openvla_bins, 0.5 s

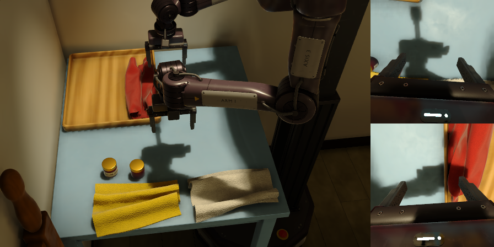R -62 -210 1412, 0 65 76, -99 9 -8, 106. L -37 8 1238, 0 65 76, 99 -9 8, 104. Base. Camera 1039, 0 -66 -75

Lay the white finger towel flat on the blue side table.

129 132 126 127 128 128 247 135 138 123 127 128 128 248 128 128 128
